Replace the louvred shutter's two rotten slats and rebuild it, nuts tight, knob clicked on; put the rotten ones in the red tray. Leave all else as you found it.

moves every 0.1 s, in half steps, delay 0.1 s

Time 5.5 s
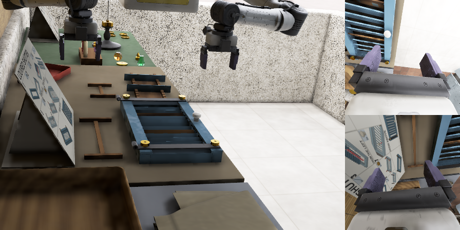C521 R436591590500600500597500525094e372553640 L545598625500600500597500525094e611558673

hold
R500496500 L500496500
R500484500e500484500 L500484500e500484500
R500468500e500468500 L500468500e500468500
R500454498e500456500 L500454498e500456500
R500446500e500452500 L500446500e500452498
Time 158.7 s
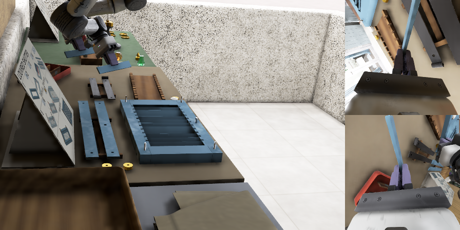C521 R408626753550575458558434452005e459566794 L449629713551576459442565548005e414574654

B475537468
B470541463
B466545458
B462549455
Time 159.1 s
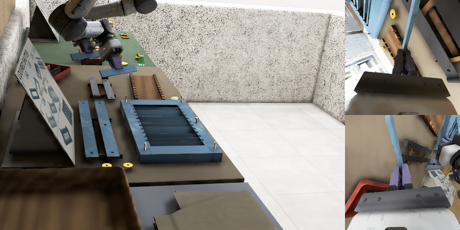C521 R419626743546575453553434447005e472566780 L456629699547576454446565553005e415574644

B457551452
B452552450
B449552448
B446552447
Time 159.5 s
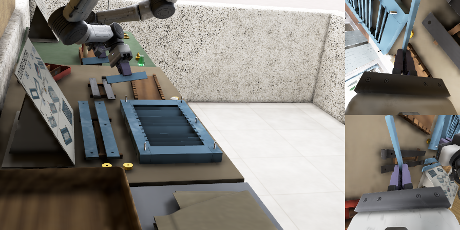C521 R436626726539576448545434440005e493566757 L467629678540576448454566560005e418574630

B444550447
B442548446
B441544447
B441541448
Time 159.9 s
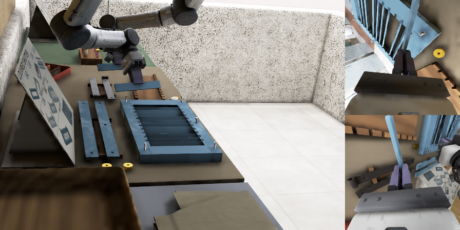C521 R457626706531575442536434433005e517566728 L479629654531576442464566566005e423574614

B442537451
R498500499 B444533454
B447529457
B452525460
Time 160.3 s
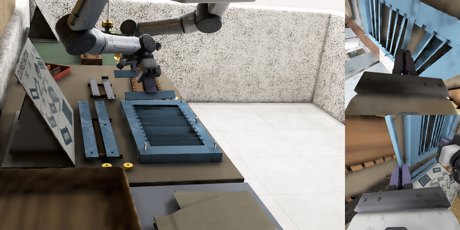C521 R477626686523575438526434429005e539567699 L492629631523576439474566571005e431574599

B457520464
B462516469
B468513475
B475510480
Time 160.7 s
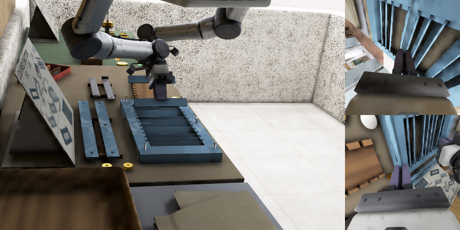C521 R491626672516575436519434427005e555567676 L501629616517576437481565573005e437574589

B482506485
B489503491
hold
hold
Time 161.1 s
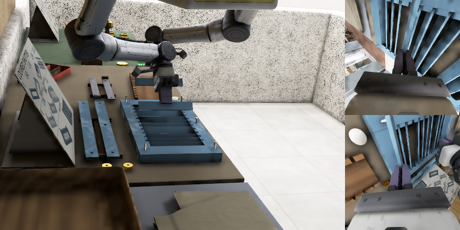C521 R497626666514575436516434426005e562567666 L505629610515576436484565574005e440574585

hold
hold
hold
hold
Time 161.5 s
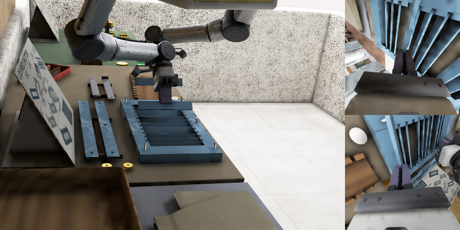C521 R497626667514575436516434426005e562566667 L504629610515576436483565574005e440574585

hold
hold
L506512491500498498500
L510526479
L513538470502496498500
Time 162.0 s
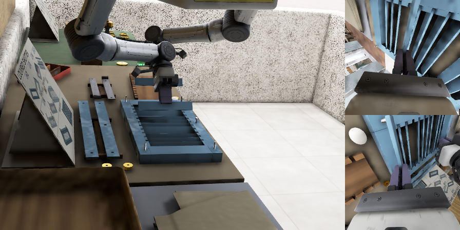C521 R497626667514575436516434426005e562567666 L504629610515576436483565574005e440575584

L515540470505496497500
L511534473
L505526481
L504514490
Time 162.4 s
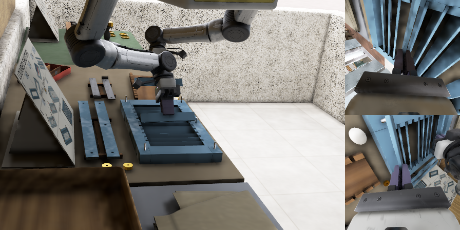C521 R497626666514575436516434426005e562567666 L507638603518576438483564575005e441578579

hold
L500500500
hold
hold
L500502498
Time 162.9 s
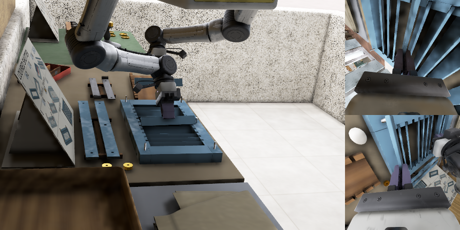C521 R497626667514575436516434426005e562567666 L507639602518577438483564575005e442579578

L501506496
L501508494
L501508494
L501506496
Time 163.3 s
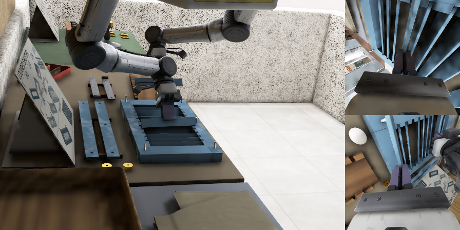C521 R497626667514575436516434426005e562567666 L508640601518577438483564575005e442579578

L501504496
L499502496500500500500
L497502495
L496504497
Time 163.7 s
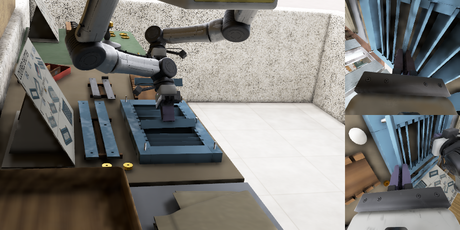C521 R497626667514575436516434426005e562567666 L507641600518577438483564575005e442579577

L498504498
L501504496
L501506494500502502500
L503508492499502504500
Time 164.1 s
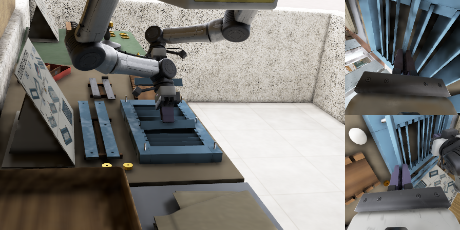C521 R497626667514575436516434426005e562567666 L507641600518576438483564575005e442579577

L503510492499502504500
L503510492500502502500
L503508494
L503508494
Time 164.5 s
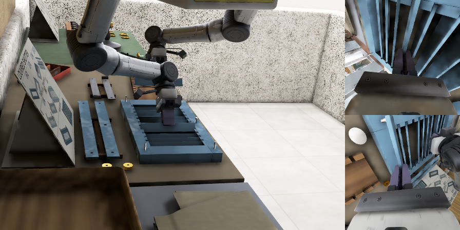C521 R497626667514575436516434426005e562567666 L508644598515576437482564574005e443580577

L501508492
L501510492
L501510492
L503508492
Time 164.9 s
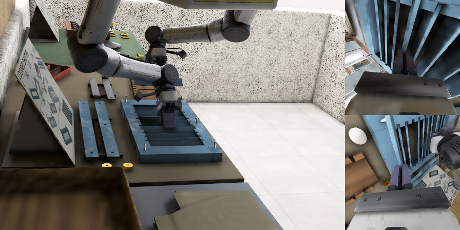C521 R497626667514575436516434426005e562567666 L508645597515576437482564574005e444580576

L501508492
L501510492
L501510492
hold
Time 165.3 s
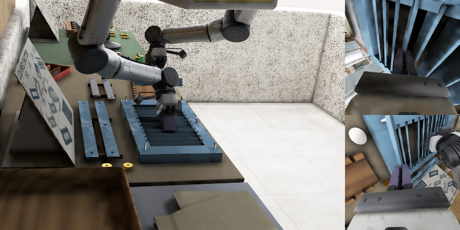C521 R497626667514575436516434426005e562567666 L509647595515576437482564574005e444581575

hold
hold
L500500500500500500510
L500500500500500500507
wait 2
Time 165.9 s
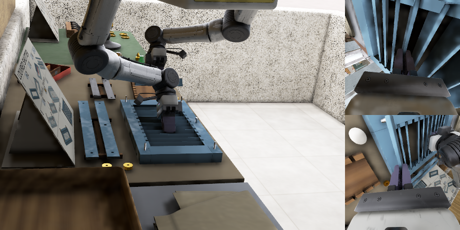C521 R497626667514575436516434426005e562567666 L509648595515577437482564574005e444581575

hold
hold
L500498502
L499490508
L497480518
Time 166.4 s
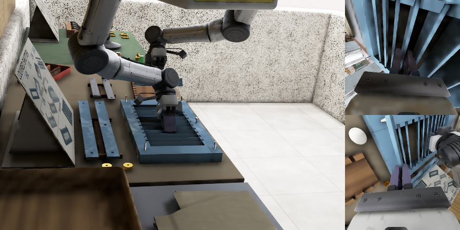C521 R497626667514575436516434426005e562567666 L509647595515576437482564574012e444581575

L494472525
R501500496 L493464531
R500502478 L488446545
R500508453500500502500 L480430555502496502535
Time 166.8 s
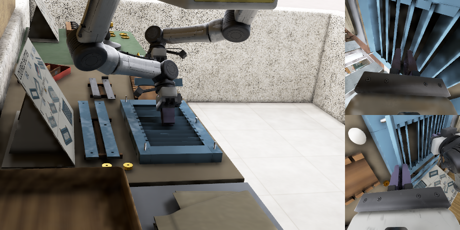C521 R497626666514575436516434426005e562567666 L507641600515577437482564574012e443580577

R498514427501502504500 L460440546511472506500
R499518411501502504500 L437464522521446510500
R498522416499502504500 L416488496530422515500
R501526435 L403500483533410522500
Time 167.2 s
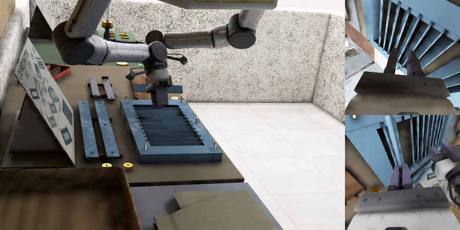C521 R497629651512576437517435426005e567571662 L498630608525583451461555573031e433576576

R506532456 L398504482531404530500
R508536463 L396504482524404535500
R507536469 L394502480518404538500
R506530475 L394502478513406541500
